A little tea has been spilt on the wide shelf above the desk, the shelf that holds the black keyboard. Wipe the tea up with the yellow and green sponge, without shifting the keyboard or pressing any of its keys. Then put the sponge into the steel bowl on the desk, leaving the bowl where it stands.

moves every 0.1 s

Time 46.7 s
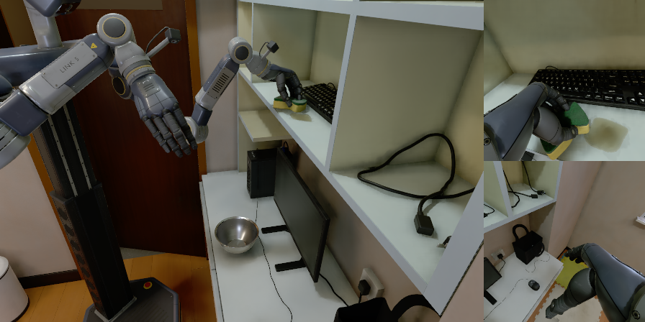C530 R471569396532593517542502409096t515488623i521606624m504606625r487607622l472604602e391558368 L547577482543586473428515432033t518483625i521435626m504435626r487436622l472439610e460601475

L504502479
L505502476
L505501475
L504501475
L503501475
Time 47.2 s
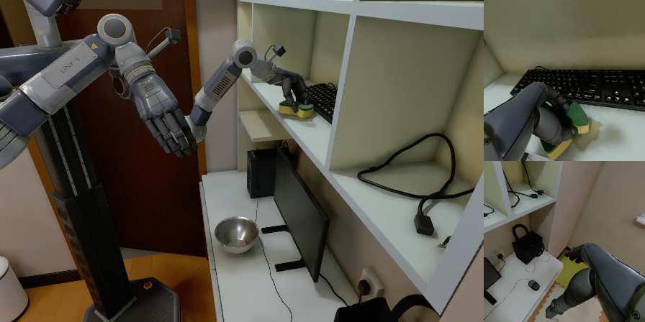C530 R471569396531593517542502409096t515488623i521606624m504606625r487607622l472604602e391558368 L550578470543586473428515432033t518483625i521435626m504435626r487436622l472439610e459599472

L503501475
L503501476
L504501476
L504501476
L503501477
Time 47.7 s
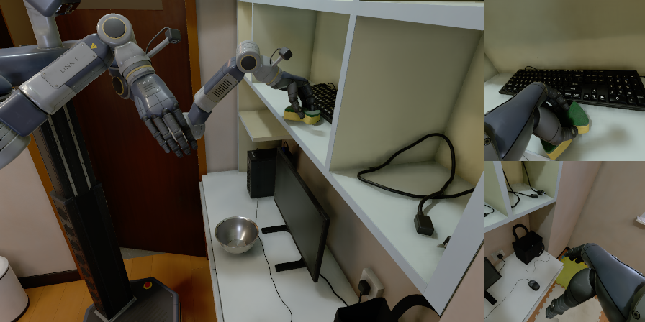C530 R471569396532593517542502409096t515488623i521606624m504606625r487607622l472604602e391558368 L552577457543586473428515432033t518483625i521435626m504435626r487436622l472439610e459595468

L502501480
L501501485
L497501495
L493501506
L491501516
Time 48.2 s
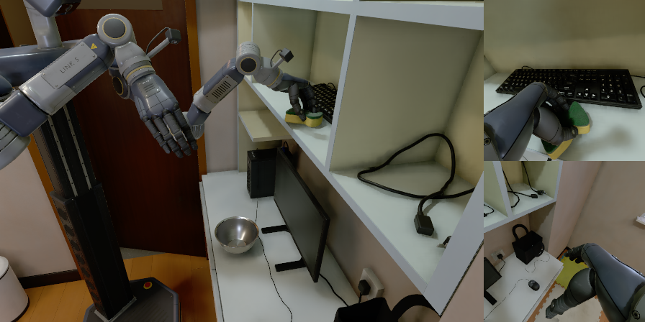C530 R471569396531593517542502409096t515488623i521606624m504606625r487607622l472604602e391558368 L552577454543586473428515433033t518483625i521435626m504435626r487436622l472439610e458594467

L492501523
L493501527
L493501528
L493501528
L493501527
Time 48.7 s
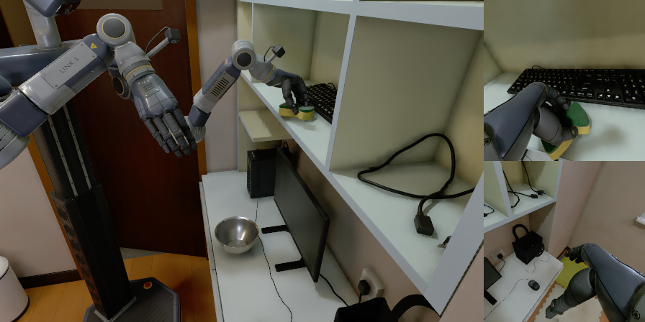C530 R471569396532593517542502409096t515488623i521606624m504606625r487607622l472604602e391558368 L549577468543586473428515433033t518483625i521435626m504435626r487436622l472439610e458599470

L494501525
L494501523
L494501519
L495501515
L497501509
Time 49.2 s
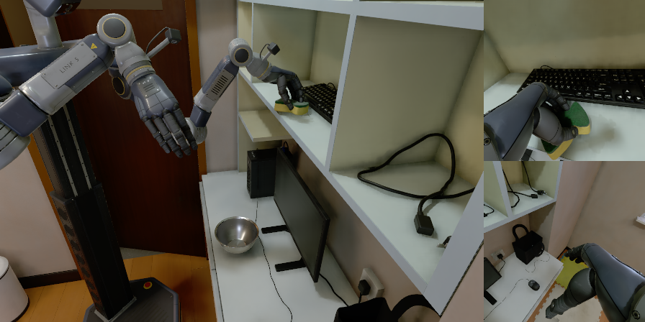C530 R471569396532593517542502409096t515488623i521606624m504606625r487607622l472604602e391558368 L547578477543586473428515433033t518483625i521435626m504435626r487436622l472439610e459601473

hold
L499501502
hold
L497499502
L490490500
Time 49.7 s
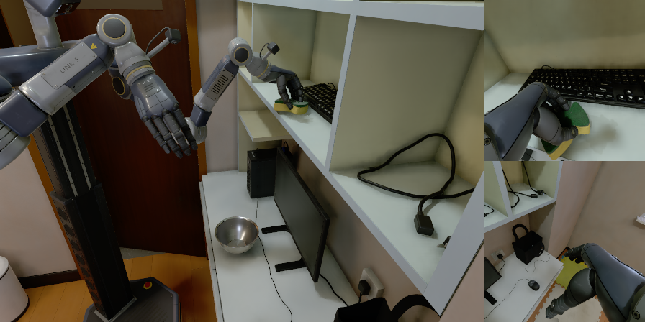C530 R471569396531593517542502409096t515488623i521606624m504606625r487607622l472604602e391558368 L546577478542586473428514432033t518483625i521435626m504435626r487436622l472439610e460601474

L481480498
L466478495
L453482494
L447490493e485504484
L446497493e475506476
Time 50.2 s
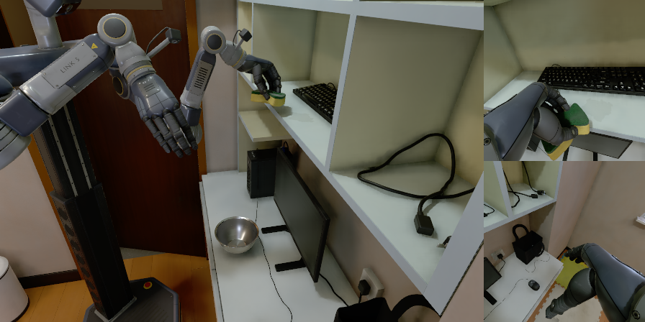C530 R471569396531593517542502409096t515488623i521606624m504606625r487607622l472604602e391558368 L525569475543586473428515432033t518483625i521435626m504435626r487436622l472439610e456600468

L449510494e464511472
L455524497e456518474
L468537501501500502500e454525482
L481547504502500503500e461534499
L489552505503499503500e469541514
